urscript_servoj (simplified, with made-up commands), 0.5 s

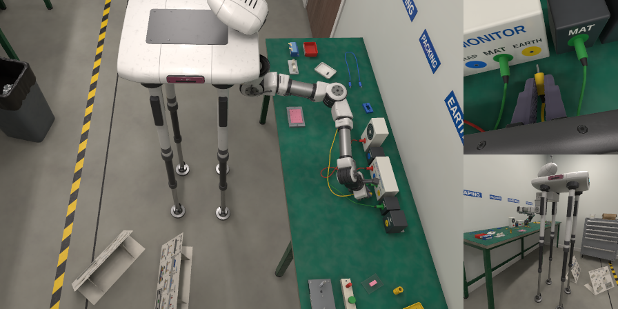R joints 4 89 102 89 131 84 -101, 756 -411 846, 65 1 -76, 3 -100 1, 11. Torso joints 621. Base. Camera 96 -1126 2375, 3 51 -86, 100 -1 3
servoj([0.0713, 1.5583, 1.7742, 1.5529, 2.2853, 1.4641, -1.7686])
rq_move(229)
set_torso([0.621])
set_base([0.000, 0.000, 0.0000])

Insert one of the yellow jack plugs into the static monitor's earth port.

servoj([0.0649, 1.5548, 1.7766, 1.5274, 2.2874, 1.4415, -1.7466])
rq_move(255)
